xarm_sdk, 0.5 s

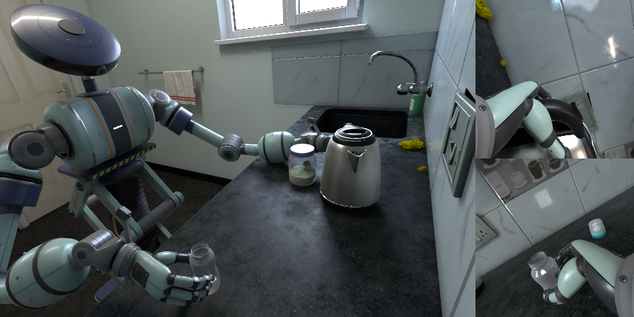R 583 -205 50, 46 75 -47, 85 -53 0, 45, tips 15 15 125, 21 75 126, 4 75 126, -12 72 122. L 794 308 161, 46 -82 34, -89 -46 9, 56, tips 20 28 116, 22 -45 80, 6 -42 70, -10 -37 63. Camera 884 -471 481, -50 75 -43, 85 51 -11
right.set_servo_cartesian([582.9, -204.7, 50.0, 180.0, -61.7, 58.3])
right.set_gripper_position(402)
right.move_thumb(15.4, 14.8, 124.8)
right.move_index(21.2, 74.9, 125.8)
right.move_middle(4.1, 75.4, 125.7)
right.move_ring(-12.3, 72.3, 121.8)
left.set_servo_cartesian([794.2, 307.7, 161.1, 14.2, -69.6, 103.9])
left.set_gripper_position(496)
left.move_thumb(19.6, 27.6, 116.2)
left.move_index(21.8, -45.1, 80.0)
left.move_middle(5.7, -41.7, 70.5)
left.move_ring(-9.7, -37.3, 63.1)

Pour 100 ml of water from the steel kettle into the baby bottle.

right.set_servo_cartesian([583.0, -204.2, 50.0, 179.9, -61.7, 58.4])
right.set_gripper_position(368)
right.move_thumb(15.3, 17.7, 124.7)
right.move_index(21.2, 73.4, 125.6)
right.move_middle(4.1, 74.3, 125.5)
right.move_ring(-12.3, 71.9, 121.7)
left.set_servo_cartesian([794.3, 311.4, 162.1, 14.9, -69.9, 103.2])
left.set_gripper_position(484)
left.move_thumb(17.8, 27.7, 116.1)
left.move_index(21.8, -43.7, 77.6)
left.move_middle(5.8, -41.5, 64.9)
left.move_ring(-8.9, -37.4, 56.4)
